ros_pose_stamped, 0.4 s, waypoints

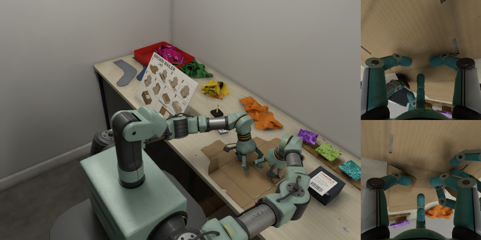R 682 -22 42, 14 32 -94, 13 93 34, 41, tips 0 -30 134, 24 14 133, -24 14 133. L 645 47 15, 7 -35 -93, 3 94 -35, 40, tips 0 28 133, 24 -14 133, -24 -14 132. Base. Camera -149 -433 984, 48 61 -63, 80 -60 3
right_pose: {position: {x: 0.6818, y: -0.0223, z: 0.0422}, orientation: {x: 0.077, y: 0.981, z: 0.169, w: 0.058}}
right_gripper: {position: 0.0413}
right_thumb: {thumb_x: 0.0000, thumb_y: -0.0302, thumb_z: 0.1343}
right_index: {index_x: 0.0243, index_y: 0.0138, index_z: 0.1328}
right_middle: {middle_x: -0.0241, middle_y: 0.0139, middle_z: 0.1328}
left_pose: {position: {x: 0.6454, y: 0.0474, z: 0.0147}, orientation: {x: 0.010, y: 0.983, z: -0.177, w: 0.036}}
left_gripper: {position: 0.0401}
left_thumb: {thumb_x: 0.0000, thumb_y: 0.0280, thumb_z: 0.1329}
left_index: {index_x: 0.0245, index_y: -0.0139, index_z: 0.1326}
left_middle: {middle_x: -0.0240, middle_y: -0.0143, middle_z: 0.1325}
base: {forward: 0.0000, left: 0.0000, turn_left: 0.000}

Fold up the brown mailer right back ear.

right_pose: {position: {x: 0.6818, y: -0.0223, z: 0.0422}, orientation: {x: 0.077, y: 0.982, z: 0.163, w: 0.059}}
right_gripper: {position: 0.0420}
right_thumb: {thumb_x: 0.0000, thumb_y: -0.0293, thumb_z: 0.1327}
right_index: {index_x: 0.0246, index_y: 0.0139, index_z: 0.1329}
right_middle: {middle_x: -0.0244, middle_y: 0.0139, middle_z: 0.1329}
left_pose: {position: {x: 0.6444, y: 0.0461, z: 0.0054}, orientation: {x: 0.009, y: 0.981, z: -0.189, w: 0.032}}
left_gripper: {position: 0.0434}
left_thumb: {thumb_x: 0.0000, thumb_y: 0.0327, thumb_z: 0.1354}
left_index: {index_x: 0.0245, index_y: -0.0145, index_z: 0.1321}
left_middle: {middle_x: -0.0244, middle_y: -0.0143, middle_z: 0.1320}
base: {forward: 0.0002, left: 0.0003, turn_left: 0.000}
